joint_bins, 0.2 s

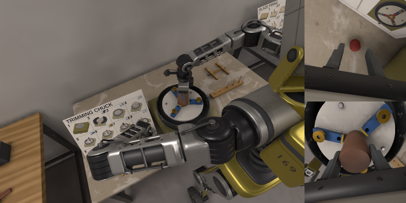R joints 88 -2 -102 81 -90 78 27, 397 87 223, 0 0 -100, 83 -55 0, 58. L joints 67 71 -117 107 -118 47 64, 298 356 45, 0 0 -100, 27 -96 0, 46. Torso joints 474. Base. Camera -45 385 895, 57 -16 -80, -42 -90 -12

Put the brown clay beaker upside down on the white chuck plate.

128 128 128 128 128 128 128 168 128 128 128 128 128 128 128 106 128 128 128 128
